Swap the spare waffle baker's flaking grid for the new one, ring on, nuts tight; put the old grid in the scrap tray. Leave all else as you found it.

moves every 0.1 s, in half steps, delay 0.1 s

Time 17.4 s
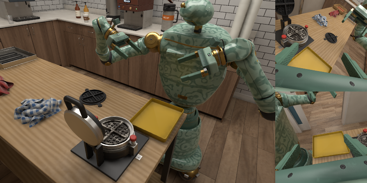C532 R496572451576548455451497413110e452606517 L542573410413546516507478597110e636602387

hold
B501495497
B504483490
R496500504 B508468482
L490500503 B510456476
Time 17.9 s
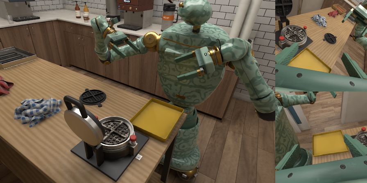C532 R488572455574548453448497415110e446606522 L533573412413546519509478597110e625602387

B511450473
B510452473
L504498502 B508461478
B506475486
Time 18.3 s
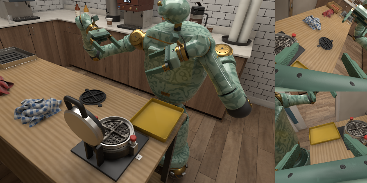C532 R464573468571548448442497419110e428606538 L506573422415546525516478596110e597602390

hold
hold
hold
hold
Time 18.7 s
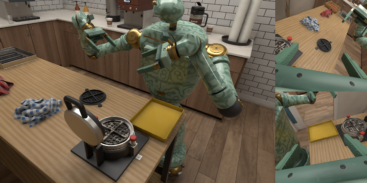C532 R462572469570548447441497419110e426606540 L503573423415546526517478596110e593602390

hold
hold
hold
hold
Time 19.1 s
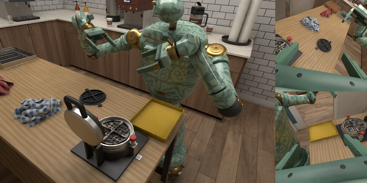C532 R461572469570548447441497419110e426606540 L503573423415546526517478596110e593602390

R500500500
hold
hold
R502490504e498478520 L502490502e514478497
R502474504e500444544 L502474504e530448497
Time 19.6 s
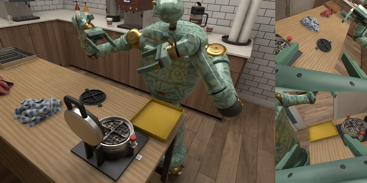C532 R461572469570548447441497419110e425604541 L503573423415546526517478596110e594600390

R503456506498500502500e501418554 L504456504498500502500e538426502
R504446504e502410546 L506446505e534420505
R502446502e502412536 L504444502e525424506
R498452498e503424526 L500452498e519434508
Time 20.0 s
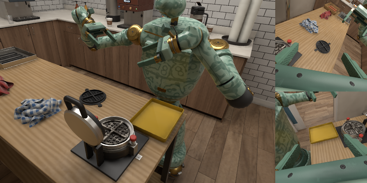C532 R462564470570548447441496419110e425591549 L503565424415546525518479596110e600588390

R498462498e504434522 L498462498e517446510
R498476498502500500500e508444523 L498474496502500500500e517460512
Re506464519 L500490496e511478509
hold
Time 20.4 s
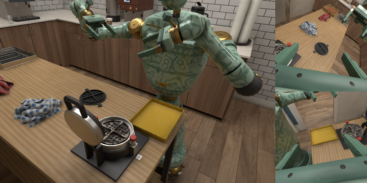C532 R462556469570548447441497419110e426576554 L503556424415546526518479596110e604576392

hold
hold
hold
R508500499512502479500 L504506498494500497500
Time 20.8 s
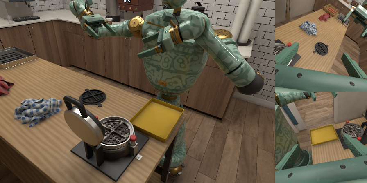C532 R461556469570548447441497419110e427574555 L503557423415546526517478596110e605575393

R511506493526506456500 L505518490489502493500
R513510487540508436500 L506528480483502490500
R516508483552510423500 L508534475479504488500
R516508479558512415500 L510538475477504488500
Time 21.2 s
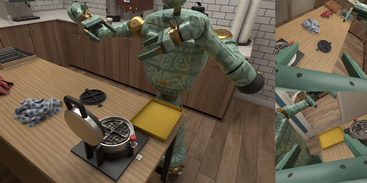C532 R463557468580536452442527423110e427579553 L504560421417551523518485597110e605575392

R511510473560512415500 L510538475477504486500
R505512466562512418500 L512536475479504486500
R502514460562514418500 L514536475479504486500
R502518454564514420500 L514536475481504484500
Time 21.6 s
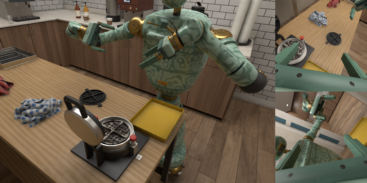C532 R465559462589503454473584453110e430590551 L506568416423562517520499598110e607574392

R501522448566514420500 L514536475481502484500
R499528444568514422500 L517536473483500484500
R502534440568516422500 L517536473483500484500
R504538436568518424500 L517534473485498485500
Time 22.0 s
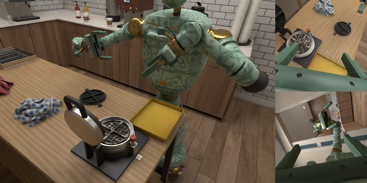C532 R465565449575477438534594505110e435598553 L509577409432573508523510597110e609573392

R504542436568520424500 L515534473489494485500
R504546436568522424500 L513534473491488487500
R504548438567524426500 L511534473495484487500
R501548444565528428500 L507532471497476492500
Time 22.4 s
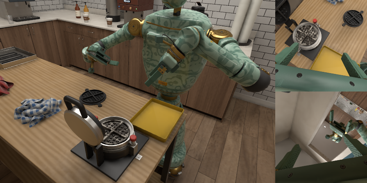C532 R466575435550477417580549534110e434597552 L512585404439580499519516597110e609572392

R499550450563530430500 L503532470500470496500
R496550455561532432500 L501534472502468500500
R492552459561536432500 L501532470502468502500
R487556467561540432500 L499532470500468504500
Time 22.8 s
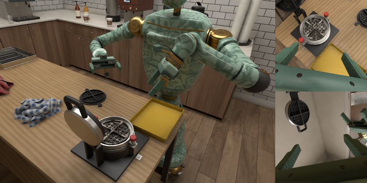C532 R465586424523499403596486523110e429590545 L512592397443581487498515599110e610575393

R487558473561544432500 L499530470497468506500
R488558479561548434500 L501530470497470508500
R490556483561552436500 L503530470495472508500
R493546487560556440500 L505530468493474507500
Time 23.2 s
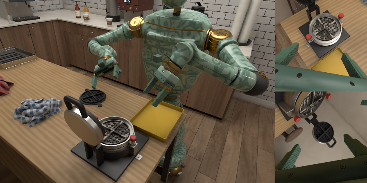C532 R462597419501531405581443483110e429591534 L512598391444579475478515596110e611578393

R497534490558556445500 L505528470493476507500
R501520494546550458500 L506526475493480505500
R502510496535540471500e509476427 L506518482494486503500
R502502500519522486500 L503508492
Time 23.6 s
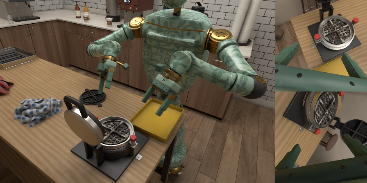C532 R462606416487569429534436431110e432590511 L513605384447575461459518590110e612583395

L502502498498498500500
hold
R500498500500500500500
R498500498502502498460 L498500500500500498460
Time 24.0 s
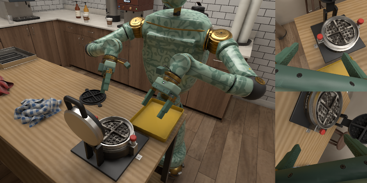C532 R462606417486574434527439426110e432589510 L514606384447574459458519589110e612583395

R495506487511514493460 L491506493507504489460
R488514475521526486460 L479516484514508479460
R484522460532538477470 L470524473519512468470
R482526454541546474500 L465528468524514460500
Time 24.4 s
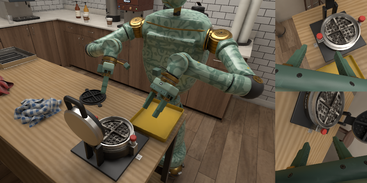C532 R461607414484580442516444419058e434588504 L512608382452580464462518591064e607581394

R482524454543550472500 L465524466526514456500
R484522456541550474500 L467522469524514458500
R486518458537544475500 L468520473522514462500
R490518463532540479500 L472522475519512468500
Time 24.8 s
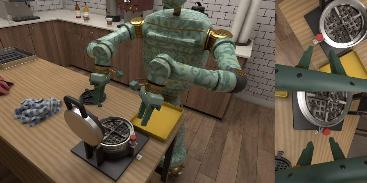C532 R457613404487596474476471407040e442579485 L504614375476596484476510597040e587574394

R491518469528534481500 L476520478517510471500
R493520473524530484500 L482522480512508475500
R496526483513518491500 L489528489508506485500
R499532494504508496500 L496532496
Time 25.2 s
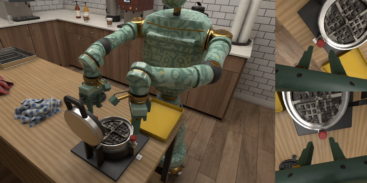C532 R455617397499600498450497414040e457572470 L499618370497600499486501599040e566569401

R500524500500502500500 L502522500498500498500
hold
hold
hold
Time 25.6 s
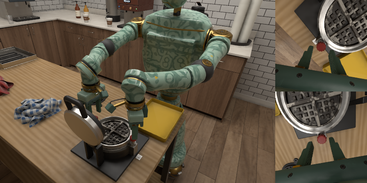C532 R455622396501600500447500415040e460573468 L498623370501600500487500599040e562570403

R498508498 L498510498
R498518498 L496522498500500502500
R500524498500498500500 L498526500
R500522500 L500522500
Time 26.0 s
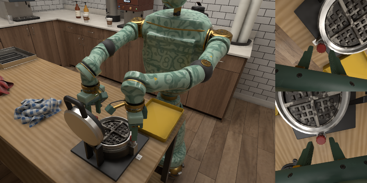C532 R454623395501600500447500415040e461573467 L498625369500600500487500599040e561571404

R502516500 L500518500
R502510500 L500512502
R502506500 L500506502
hold
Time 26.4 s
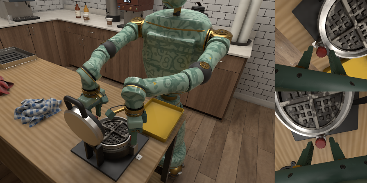C532 R454628395501600500447500415040e462575467 L497630369500600500487500599040e561574405

hold
R500498502
hold
hold
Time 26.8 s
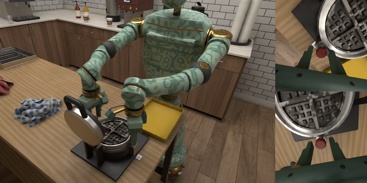C532 R454628395500600500447500415040e462575467 L497630369500600500487500599040e561574405

hold
R502498502 L502498502
hold
R500498502
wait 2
R502498500500500500460 L500498502500500500460
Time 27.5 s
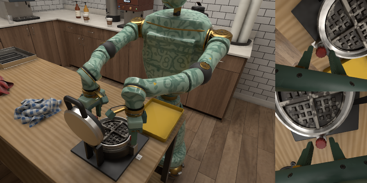C532 R454628395500600500447500415040e461575468 L497630369500600499487500599040e561574405

hold
R500498500
hold
R500498500500490500500 L500498500500490500500
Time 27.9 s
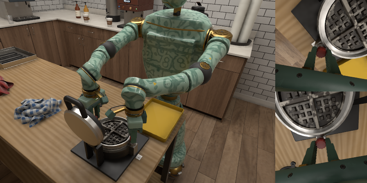C532 R454628395501600500447500415023e461575467 L497630369500600500487500599023e561574405

R500498500500472500500 L500498502500470500500
R500498500500442500500 L500498502500442502500
R500498500500412500500 L500498502500412502500
R500498500500394500500 L500498502500394502500
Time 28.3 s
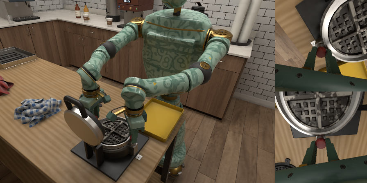C532 R454628395500600500475500403023e462576467 L497630369500600499458500591023e561574405

R500498500500388500500 L500498502500388502500
R500498500500386500500 L500498502500386502500
R500498500500384500500 L500498502500386502500e505490494
R500498500500384500500 L500498502500386502500
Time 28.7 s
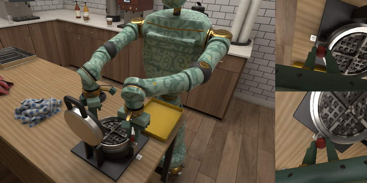C532 R454628395500600500553500415023e462577467 L498630369500600500405501531023e561572404

R502498500500386500500 L500498502500386504500
R502498500500388500500 L500498502500386504500
R502498500500386500500 L500498502500388504500
R502498500500386500500 L498498502500388502500
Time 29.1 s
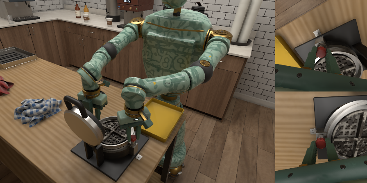C532 R454628395500600500596500473023e462577467 L498630369500600500409500459023e561572404

R500498500500386500500 L498498502500386502500e500488500
R500498500500386500500 L498498502500386504500
R500498502500388500500 L498498500500386504500
R500498502500388500500 L498498500500386504500
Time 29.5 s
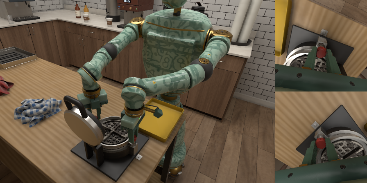C532 R455628395500600499585500553023e463578467 L498630369500600500468500405023e561570404

R500498502500386500500e498496498 L498498500498388502500
R500498502500386500500 L498498500498388502500
R500498502500386500500 L498498500498386502500
R500498500502386500500 L498498500498386502500
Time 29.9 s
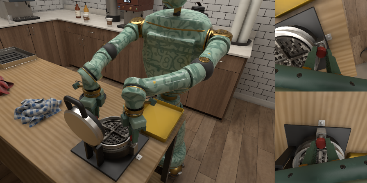C532 R455628395500600499518501598023e462578467 L498630369500600500549500413023e561569404

R500498500502388500500 L498498500498386502500e502486496
R500498500500388500500 L498498500498388502500
R500498502500386500500 L498498500498388502500
R500498500500386500500 L498496500498386502500
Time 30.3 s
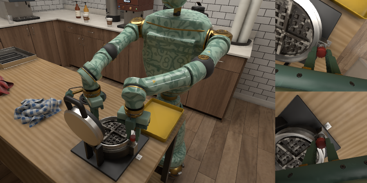C532 R455628395500600500432501573023e463579467 L498630369500600500599500487023e561566403

R500498500500386500500 L498496500498386502500
R500498500500386500500 L498496500498388502500
R500498500500386500500 L498496500498388502500e502484500
R500498500500412500500 L500496500498410504500
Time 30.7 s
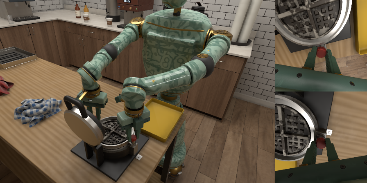C532 R455628395500600500400500509023e463579467 L498630369501600500582499557023e561565403

R500498500500456500500 L500496500498454502500
hold
hold
R500498500500520500510 L500498500500520502510
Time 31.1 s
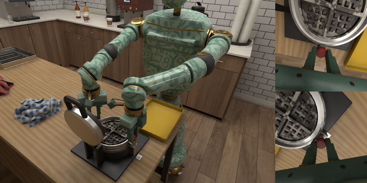C532 R454628395500600500405500469023e463579467 L498630369500600500553500585023e561564403

R500498500500544500500 L500498500500544502500
R502498500500574500500 L500498500498574500500
R502498500500600500500e496494502 L500498500498600498500
R500498502500612500500 L500498500498612498500
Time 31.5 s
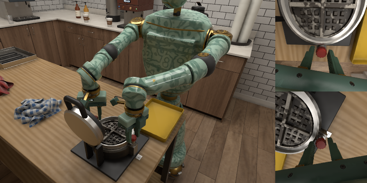C532 R455627395500600500400500498033e463579467 L497630369499600500576501565033e561564403

R500498502500612500500 L502500500500612500500
R502500500500612500500 L502500500500612498500
R502500500500614500500 L502500502500614498500e498504502
R500498500500614500500 L500500504500614498500
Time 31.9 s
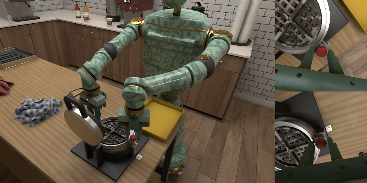C532 R455627395501600499431501572033e463578467 L498629369500600500599500489033e561567403

R500498502500614500500 L500498502500612500500
R502498502500612500500 L500500500500612500500
R500500502502612500500 L502498500498614500500
R500498500502614500500 L502498502498614498500
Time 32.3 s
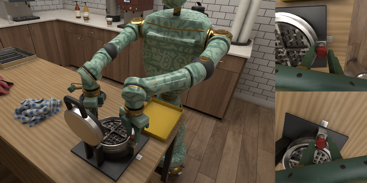C532 R455627395500600499507501600033e463578467 L497630369499600500559501419033e561568403

R502498500500614500500e496492500 L502498500498612498500
R502498502500612500500 L500500500500612498500
R500498502500612500500 L500500502500614498500e498500502
R500498502500614500500 L500500502500614500500
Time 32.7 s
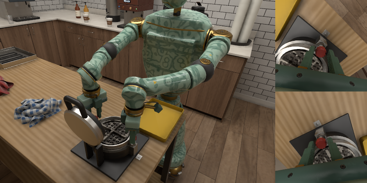C532 R455627395500600500578500562033e462577467 L498629369500600500480500402033e562570404

R500498500500614500500 L500498500500612500500
R500500502500612500500 L502498500500612498500
R502500502500614500500 L500498502498614498500
R502498502500614500500 L500498502498614500500
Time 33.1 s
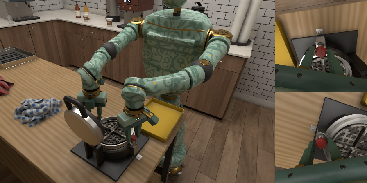C532 R454627395500600500599500484033e462577467 L498630369500600500414500449033e561571404

R500498500500614500500 L500500500500614500500
R500498500500612500500 L502500500500612500500
R500498502500612500500e496492502 L502500500500612500500e502500500
R502498502500614500500 L500498500498614500500
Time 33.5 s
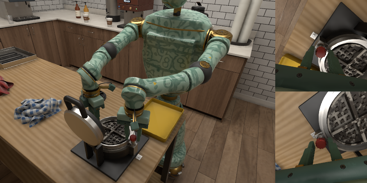C532 R454628395500600500546500411033e462576467 L497630369499600500408500539033e561573404

R500498500500614500500 L500496500498614500500
R502500500500612500500 L500498502500614498500
R500500500500606500500 L502500500500606498500
R500500502500568500500 L500500502500566500500
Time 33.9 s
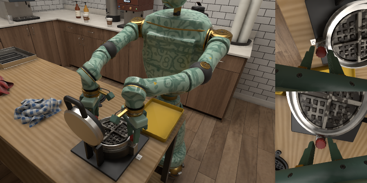C532 R455627395500600500465500406033e462575467 L497629369500600500467500594033e561574405

L500498502500524500500
L500498502500504500500
hold
R500498502500496502467 L502500500500496500467
